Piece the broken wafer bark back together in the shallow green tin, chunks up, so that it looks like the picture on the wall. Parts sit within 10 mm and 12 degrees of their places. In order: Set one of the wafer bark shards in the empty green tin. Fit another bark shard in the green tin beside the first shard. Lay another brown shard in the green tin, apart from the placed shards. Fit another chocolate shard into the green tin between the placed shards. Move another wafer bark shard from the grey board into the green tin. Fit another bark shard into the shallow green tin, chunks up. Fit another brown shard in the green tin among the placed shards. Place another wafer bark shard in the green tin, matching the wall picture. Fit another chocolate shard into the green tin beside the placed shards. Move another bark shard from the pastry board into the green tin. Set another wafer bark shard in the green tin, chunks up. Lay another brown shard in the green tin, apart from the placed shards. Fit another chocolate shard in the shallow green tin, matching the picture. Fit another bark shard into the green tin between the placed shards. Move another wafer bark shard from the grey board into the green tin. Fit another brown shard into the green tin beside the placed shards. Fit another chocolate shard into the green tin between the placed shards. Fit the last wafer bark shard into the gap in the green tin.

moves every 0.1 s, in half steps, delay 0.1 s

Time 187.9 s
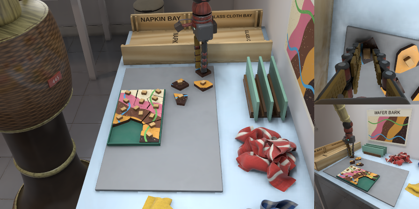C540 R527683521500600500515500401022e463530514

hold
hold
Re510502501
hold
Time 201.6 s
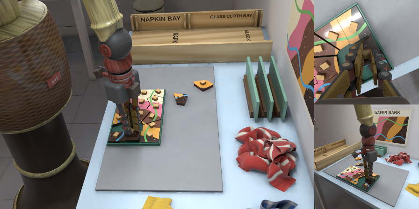C540 R466679442500600500445500417013e435511460

hold
hold
R500500500
R500504500
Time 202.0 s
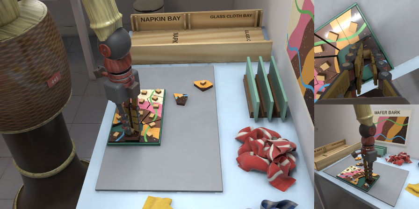C540 R466679442500600500444500417013e435511460

R499506502
R497508500
R497508497500498500500
R497506495500496500500
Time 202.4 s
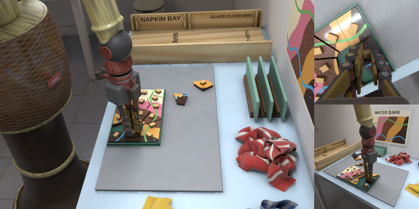C540 R466681442500600500444500417013e436513460

R497504495
R497504497
Re513508488
hold
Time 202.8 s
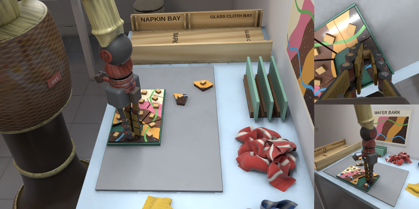C540 R466682441500600500446500416013e436514459

hold
R497496500
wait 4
R497498500500500500509
hold
hold
hold
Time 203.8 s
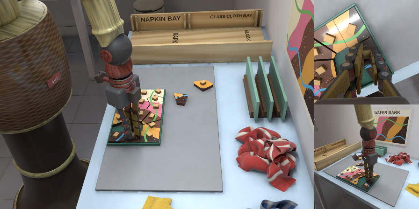C540 R466682441500600500446500416013e437514459

hold
hold
hold
hold
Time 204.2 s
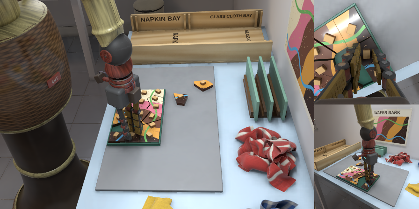C540 R466682441500600500446500416022e437514459

R498490499
R498476499
R502466504502500501504
R511464515502502501500
R526472528500508500500
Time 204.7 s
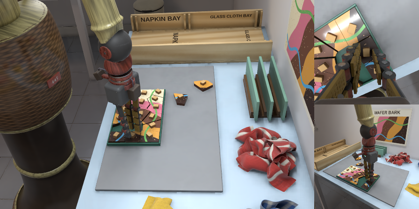C540 R466679441500600500446500416022e435511460

R540484545500514500500
R553494562500516500500
R565498572501520498500
R569498579501522498500
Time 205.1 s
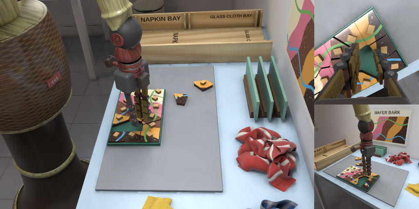C540 R475676451499600500438499422026e441510470

R571496580501522498500
R572496581501522498500
R574494580501524498500
R566496576501522498500
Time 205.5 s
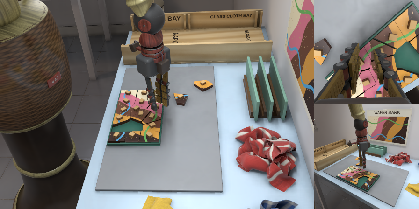C540 R488676466500600500427499431026e446511479

R559496567501520498500
R546500553501516498500
R534502537501512498500
R520506523
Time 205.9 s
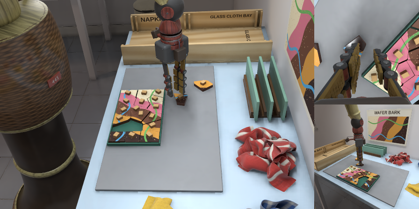C540 R501676480499600499418499442026e452514489

R511504512501502498500
R502502504501502498500
hold
hold
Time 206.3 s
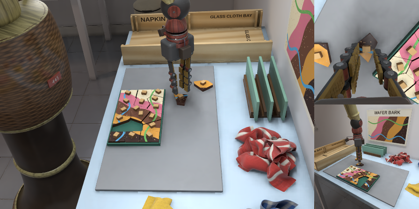C540 R504677484500600500416500445026e454516491

hold
R498506499
R498514499
R497520497
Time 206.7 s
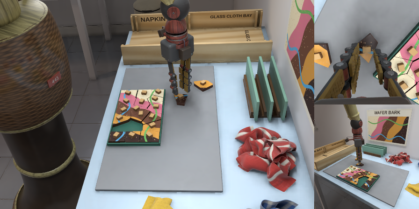C540 R504679484500600500416500445026e454516491

R498518499
R497516500
R496512502
hold
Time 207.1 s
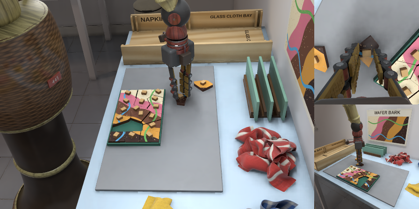C540 R504683483500600500416500445026e456520490

hold
R497496497501500498489
hold
hold
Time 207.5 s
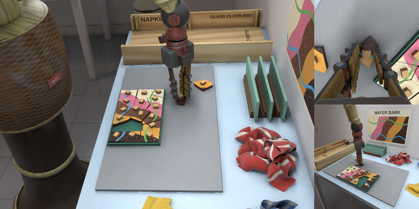C540 R504683483500600500416500445026e456521490

hold
hold
hold
hold
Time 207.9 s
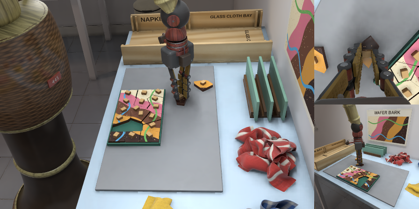C540 R504683483500600501416501445017e456521490

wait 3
R497482500
R496466499499502502500
R488456492500510500500
R473460485500520500500
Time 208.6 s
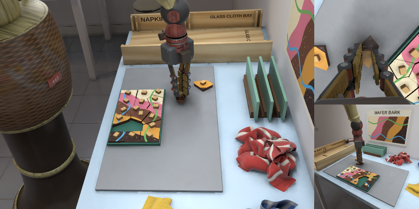C540 R503679483500600500415500447017e454517490

R455466472500534500500
R436474461500546500500
R421486450500560500500
R414492444500568500500
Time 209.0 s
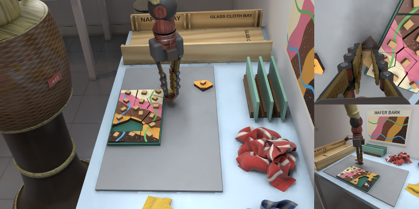C540 R494674477501600500405501470017e449511487

R408498441502572501500
R406498440502572501500
R406498440499572502500
R408496444499570502500
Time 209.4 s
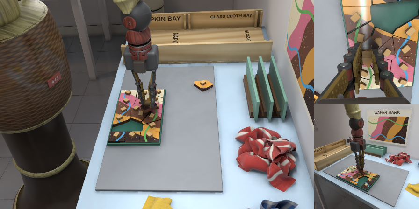C540 R476674465500600501402500521017e441507478

R419496450499562502500
R429498457499554502500
R449506467499540502500
R464514477500528500500
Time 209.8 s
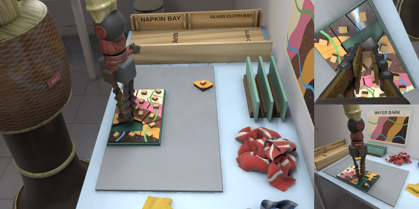C540 R461674455500600500420500559017e434505469

R479522487500514500500
R490524494499506502500
R496516499499502502500
hold
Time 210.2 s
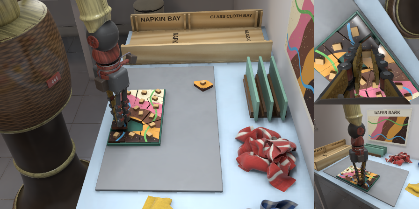C540 R457679452500600500426500567017e433508465

hold
hold
hold
hold
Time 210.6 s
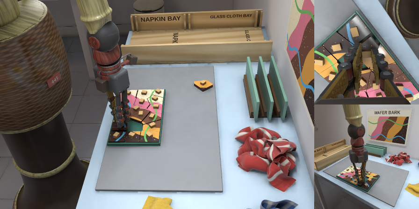C540 R457679452500600500426500567017e434508465

R498500499500502500500
R497502500500504500500
R497506500
R497508500
R494508500
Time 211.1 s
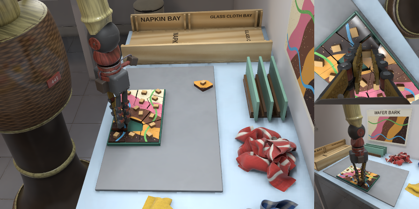C540 R457680452500600500427500568017e435510464

R491506498
R491504498
R494504498
hold
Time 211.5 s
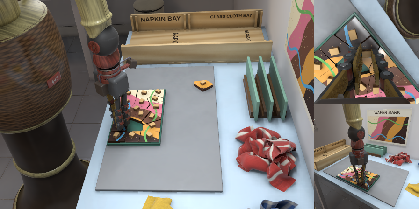C540 R456682452500600500427500568017e435511464

R498500499
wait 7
R497498500500500500509
hold
hold
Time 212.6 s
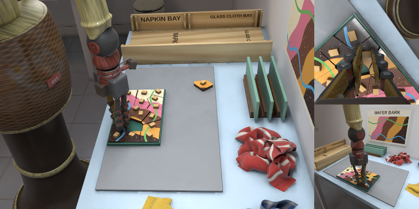C540 R456683452500600500427500568017e435511464

hold
hold
hold
R498496499
